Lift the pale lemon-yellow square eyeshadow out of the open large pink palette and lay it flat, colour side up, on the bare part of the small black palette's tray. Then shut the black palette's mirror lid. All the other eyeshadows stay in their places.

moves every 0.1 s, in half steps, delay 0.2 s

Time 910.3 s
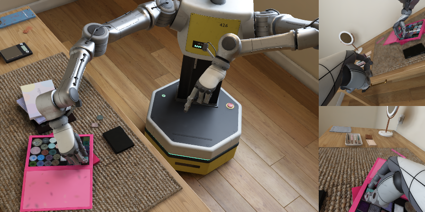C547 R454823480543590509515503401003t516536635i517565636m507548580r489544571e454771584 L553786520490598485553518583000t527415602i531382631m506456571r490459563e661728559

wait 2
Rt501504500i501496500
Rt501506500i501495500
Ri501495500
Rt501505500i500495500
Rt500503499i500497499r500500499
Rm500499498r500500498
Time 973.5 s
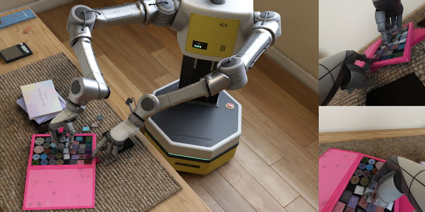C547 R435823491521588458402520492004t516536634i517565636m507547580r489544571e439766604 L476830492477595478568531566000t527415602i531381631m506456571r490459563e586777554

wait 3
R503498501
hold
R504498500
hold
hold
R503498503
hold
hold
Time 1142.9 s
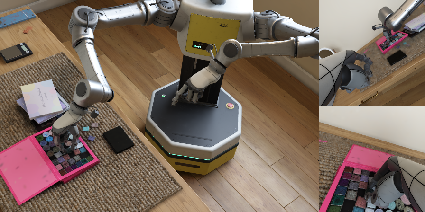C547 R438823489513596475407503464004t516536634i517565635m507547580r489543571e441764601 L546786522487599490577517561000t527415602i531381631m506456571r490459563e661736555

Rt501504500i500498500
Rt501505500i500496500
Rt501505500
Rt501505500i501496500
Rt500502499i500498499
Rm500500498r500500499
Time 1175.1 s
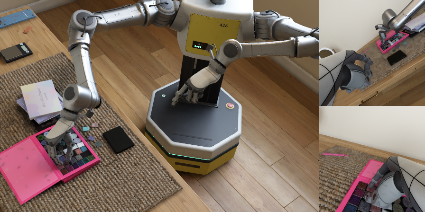C547 R438822476521590461421492439005t516535634i517566635m507547580r489543571e440769601 L545786522487599490577517561000t527415602i531381631m506456571r490459563e661736555

R524498516
R515500511
R507500506
R501500502
hold
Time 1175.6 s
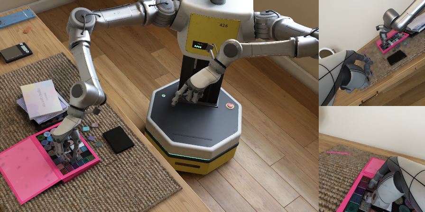C547 R442822479521590461421492439005t516535634i517566635m507547580r489543571e439768604 L546786522487599490577517561000t527415602i531381631m506456571r490459563e661736555

hold
hold
hold
R503498501
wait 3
R503498501
hold
hold
R502498504
hold
hold
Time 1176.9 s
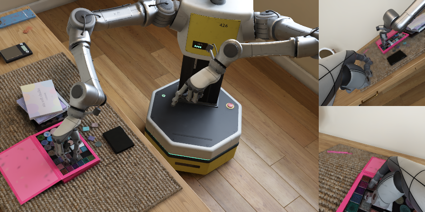C547 R442823479521590461421492439005t516535634i517566635m507547580r489543571e439769604 L546786522487599490577517561000t527415602i531381631m506456571r490459563e661736555

R503498501
hold
hold
hold
hold
R501498502
hold
R503498501
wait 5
R501498502
hold
R500496500
hold
hold
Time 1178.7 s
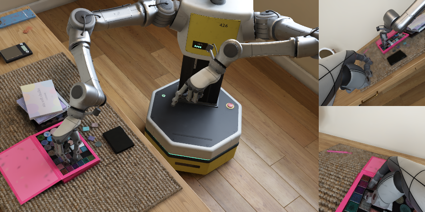C547 R442823479521590461421492439005t516535634i517566635m507547580r489543571e439769603 L545786522487599490577517561000t527415602i531381631m506456571r490459563e661736555

hold
hold
R501498502
hold
hold
R500496500
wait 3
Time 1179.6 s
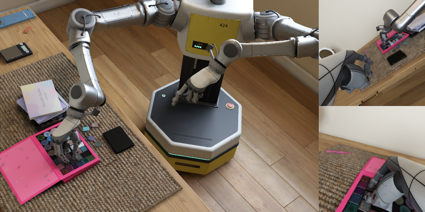C547 R441823479521590461421492439005t516535634i517566635m507547580r489543571e439769603 L545786522487599490577517561000t527415602i531381631m506456571r490459563e661736555

hold
hold
hold
hold
R500496500
hold
hold
hold
hold
R501498502
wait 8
R500496500
hold
hold
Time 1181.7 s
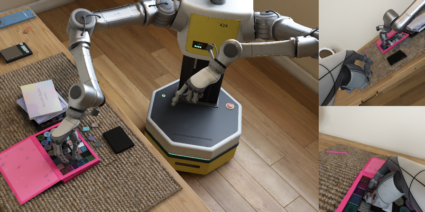C547 R441823478521590461421492439005t516535634i517566635m507547580r489543571e439769603 L546786522487599490577517561000t527415602i531381631m506456571r490459563e661736555

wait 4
R503496503
R503494503
R505490502
R516492513
R528494521
R530498525
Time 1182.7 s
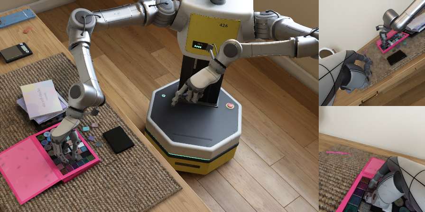C547 R442822479521590461421492439005t516535634i517566635m507547580r489543571e439769604 L545786522487599490577517561000t527415602i531381631m506456571r490459563e661736555

R525500520
R516502513
hold
R503498501
hold
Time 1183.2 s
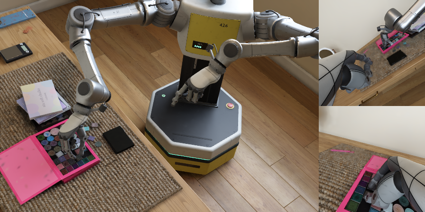C547 R447823483521590461421492439005t516535634i517566635m507547580r489543571e437768606 L546786522487599490577517561000t527415602i531381631m506456571r490459563e661736555

hold
hold
R501498502
R501500502
R501500502
R500500500
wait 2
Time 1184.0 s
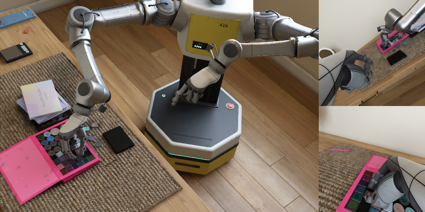C547 R447823483521590461421492439005t516535634i517566635m507547580r489543571e437769606 L545786522487599490577517561000t527415602i531381631m506456571r490459563e661736555

hold
hold
R501496502
R500496500
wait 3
R501498502
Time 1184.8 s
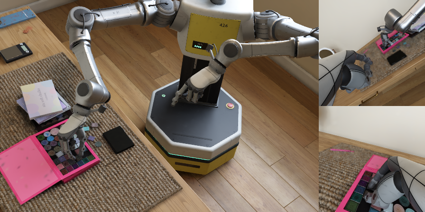C547 R447823483521590461421492439005t516535634i517566635m507547580r489543571e437769606 L546786522487599490577517561000t527415602i531381631m506456571r490459563e661736555

R500498500
Re505496491
hold
R501496502
hold
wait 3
